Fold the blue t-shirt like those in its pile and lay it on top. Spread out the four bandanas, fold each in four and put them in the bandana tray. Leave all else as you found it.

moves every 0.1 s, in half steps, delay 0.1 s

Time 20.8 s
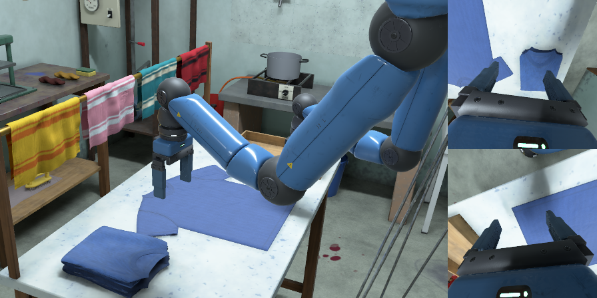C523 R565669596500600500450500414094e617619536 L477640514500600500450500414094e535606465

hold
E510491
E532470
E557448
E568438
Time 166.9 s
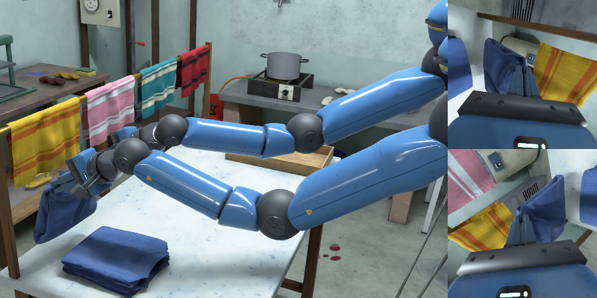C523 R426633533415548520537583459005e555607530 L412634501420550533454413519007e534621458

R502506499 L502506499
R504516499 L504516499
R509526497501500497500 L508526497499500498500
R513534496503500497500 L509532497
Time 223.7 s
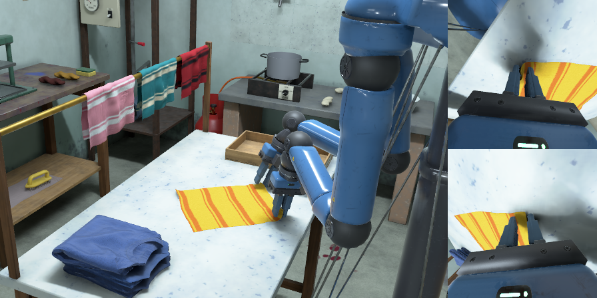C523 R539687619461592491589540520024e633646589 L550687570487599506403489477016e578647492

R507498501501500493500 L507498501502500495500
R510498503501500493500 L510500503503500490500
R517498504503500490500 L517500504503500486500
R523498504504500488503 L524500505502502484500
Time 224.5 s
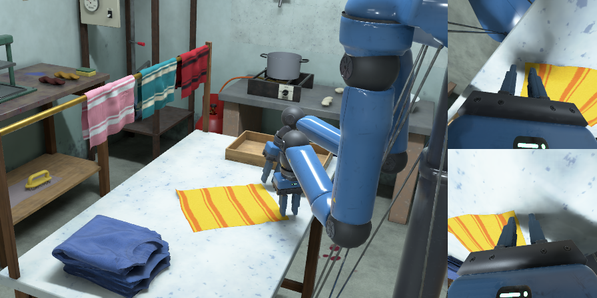C523 R546686621474597494594526521028e632646590 L558687572504599510403506479026e579647492

R500468500500500496500 L502464499499500503500
R483462496 L487460494497500508500
R454460488501498497500 L461460488493498516500
R435462483500498496500 L441462483492496523500
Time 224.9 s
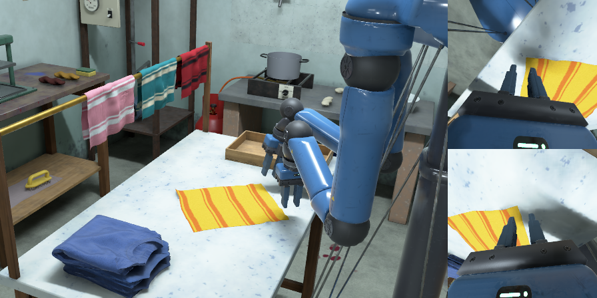C523 R542677619477597495595523522028e625647593 L555677571498600508403500478026e578647495

R454476488 L459476489495498515500
R485490495 L485492495498500505500
hold
hold
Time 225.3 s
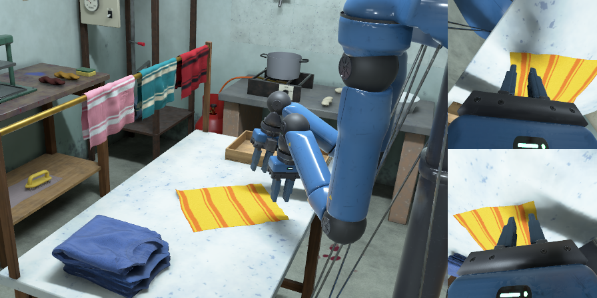C523 R536674618479598495595522522028e619647596 L549674569491599506403493477026e577647496

hold
hold
R498502501
hold
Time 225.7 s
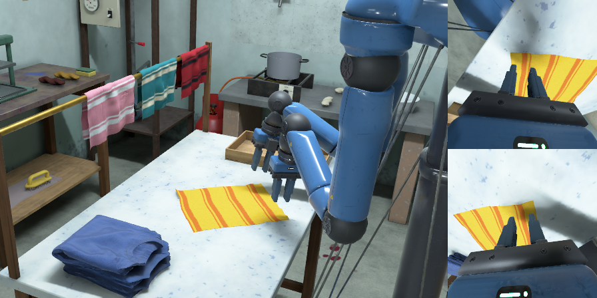C523 R537674618479598495595522522028e619647596 L550674569491599506403493477026e577647496

hold
hold
R461492490500498500500 L464494491499498507500
R423488480501498497500 L429488479496496512500
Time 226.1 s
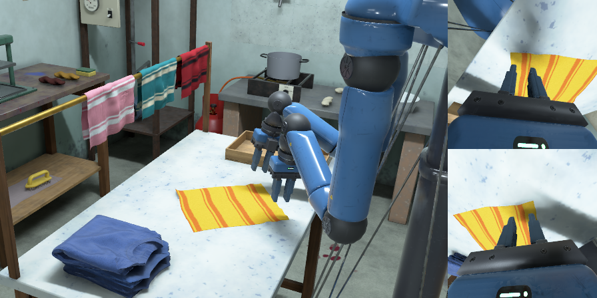C523 R536674618479598495595522522028e619647596 L549674569490599505403492477026e577647496

R413492477502498495500 L419492475497496508500
R417498477502498495500 L423498475
R419500477500496496500 L425500474498496501500
R421502476500496496500 L427502475497496499500
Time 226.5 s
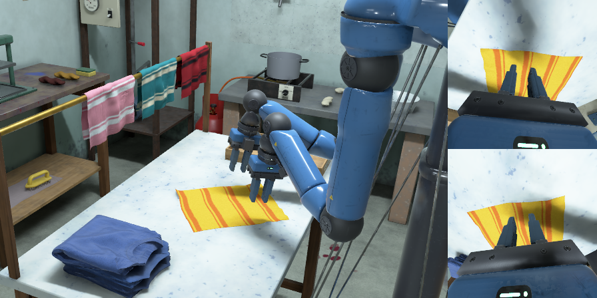C523 R516673613482598496595518524028e602646600 L531673564486599503404487475026e576647498

R422504478501496493500 L427504475499498498500
R420504478503496492500 L425506474499496498500
R419506477501498493500 L423506475497496497500
R421508476501498493500 L426510476497498497500
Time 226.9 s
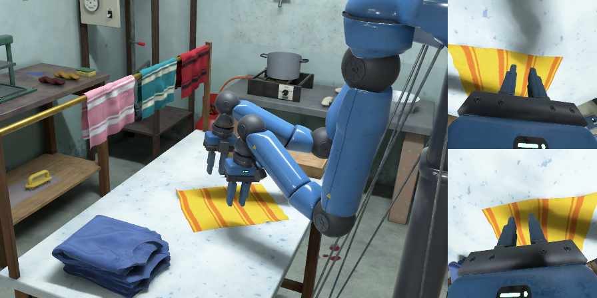C523 R499674607488599497595512527028e583641601 L515674558488599502405489472026e572647502

R426514478503496492500 L430514477498498494500
R432520480503498492500 L432520476497496493500
R439528482503498492500 L440528479499498492500
R446532485503498492500 L448532482500498489500
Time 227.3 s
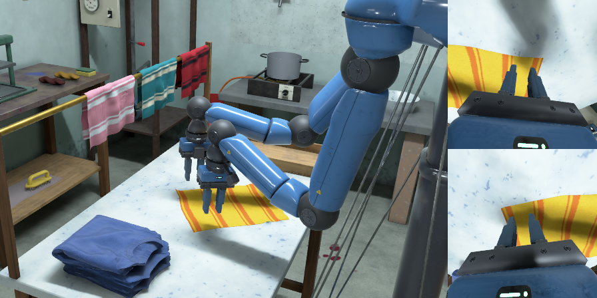C523 R482678602496600498596505529028e566631600 L499678553493600500405494470026e564646507

R463528489502498495500 L462528487501498491500
R475520493501500497500 L475520493500500494500
L488508496
R497500499 L497500499500500500500
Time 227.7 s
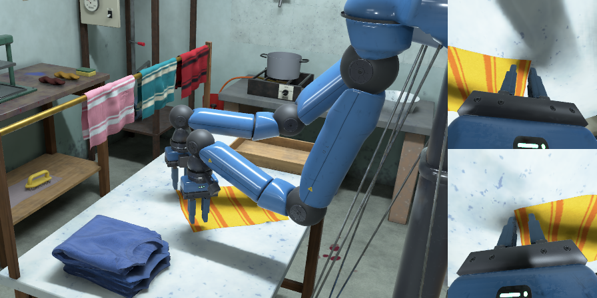C523 R474684600500600500595500530028e555622598 L491684550500600500405500470026e557644509

hold
hold
E500502
E500515
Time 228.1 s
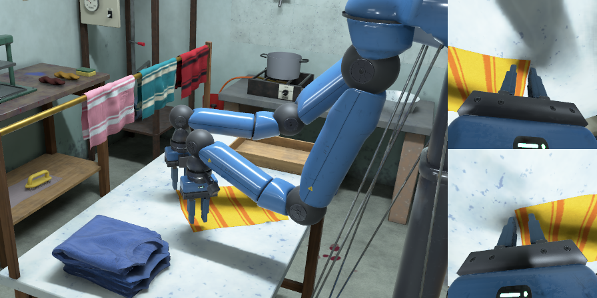C523 R474684600500600500595500530028e555622598 L491684550500600500405500470026e557644509

E500536
E500549
E500543
hold
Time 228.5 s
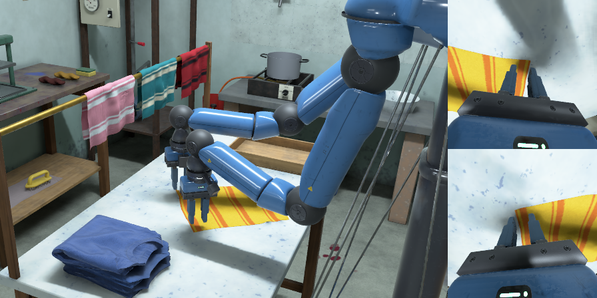C523 R474684600500600500595500530028e555622598 L491684550500600500405500470026e557644509

hold
hold
hold
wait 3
R500502500 L500502500
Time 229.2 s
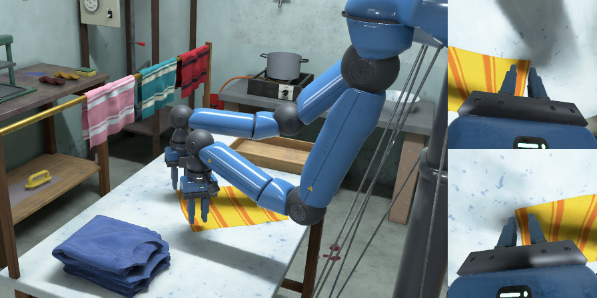C523 R474684600500600500595500530028e555622598 L491684550500600500405500470026e557644509

R500506500 L499506498
R500508500 L499510498
R500510500 L499512498
R499514498 L499514498
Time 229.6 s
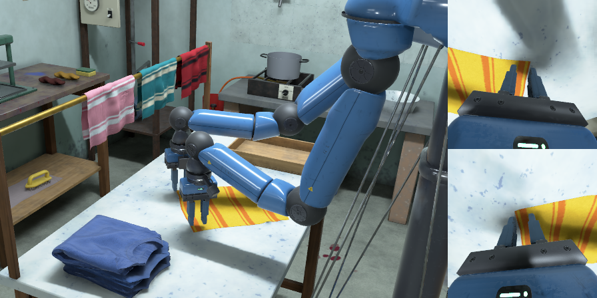C523 R474685600500600500595500530028e554622598 L491685550500600500405500470026e557644509

R499516498 L499516498
R497516499 L498516496
R498514501 L498514496
R500508500 L499510498
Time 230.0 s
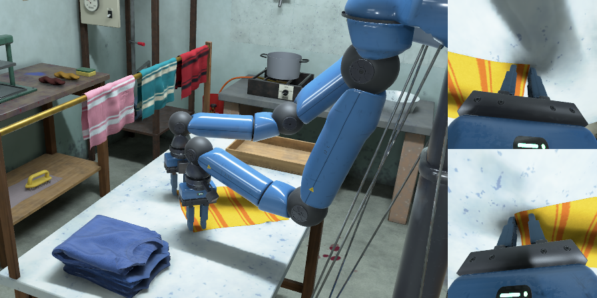C523 R474689600500600500595500530028e554621598 L490689550500600500405500470026e557644509

R500506500 L500506500
hold
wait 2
R500506500500500500495 L500504500500500500495
hold
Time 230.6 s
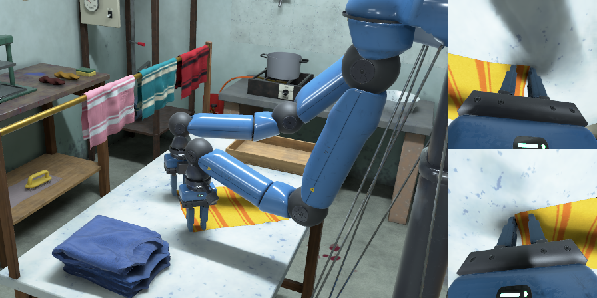C523 R474689600500600500595500530028e553621598 L490690550500600500405500470026e557644509

hold
hold
R500506500500500500497
hold
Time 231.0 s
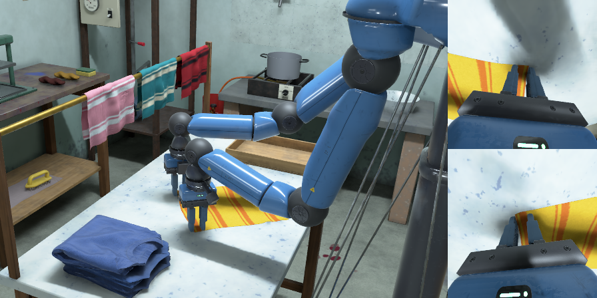C523 R474689600500600500595500530023e553621598 L490690550500600500405500470021e558644509

R502506499498500501496 L500504500500500500494
R504506500 L503504501
R505506502499500498494 L503504501500500500494
R507506501 L505504502
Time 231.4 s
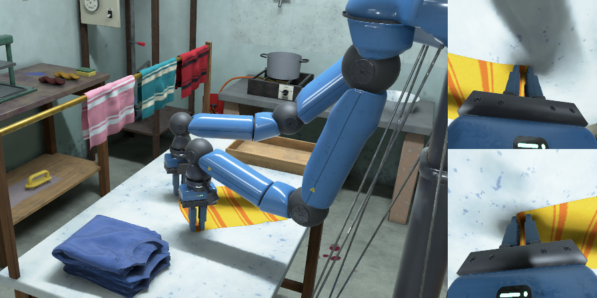C523 R474689600499600500595501530016e554621598 L491690550500600500405500470016e558645508

R507506501500500500497 L505504502500500500497
R507506501 L505504502
R508506503 L505504502500500500495
R508506503 L507504501
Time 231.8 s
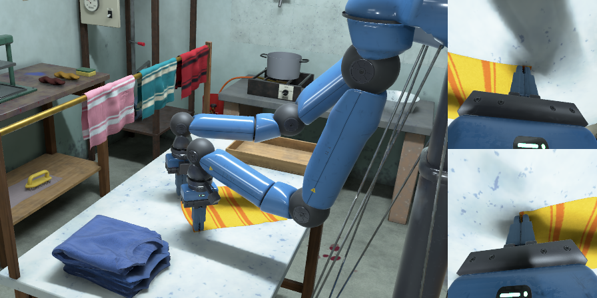C523 R475689600499600500595500530005e555622598 L492690550500600500405500470004e558645508

R510506503 L507504501
hold
R507506501 L505504502
hold
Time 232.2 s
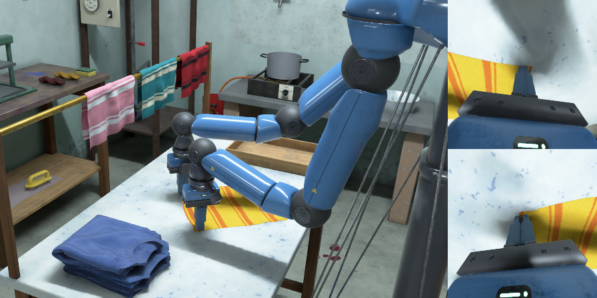C523 R476689601499600500595501530005e556624598 L493690550499600500405500470000e559645508

hold
hold
L502496499
L501488497499500498534
L500488500
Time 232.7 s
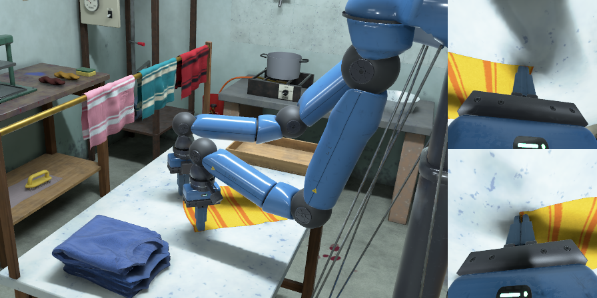C523 R476689601499600500595501530005e556624598 L493689550500600500405500470000e559645508

L501492502501500497500
L501494502502500495500
L500498500502500495500
L500502500
